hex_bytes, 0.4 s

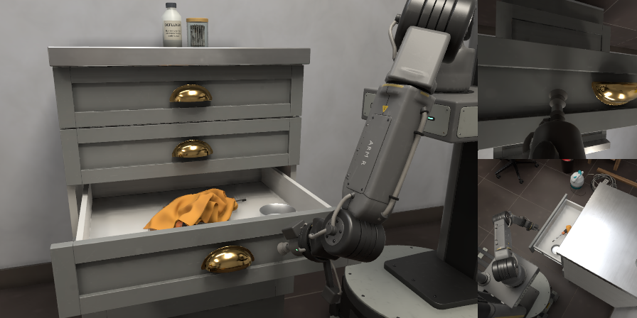R 83 375 702, -46 50 73, -74 23 -63, 40. Camera 409, 0 27 96, 100 0 0

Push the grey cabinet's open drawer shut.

6786A0B3A801800800000
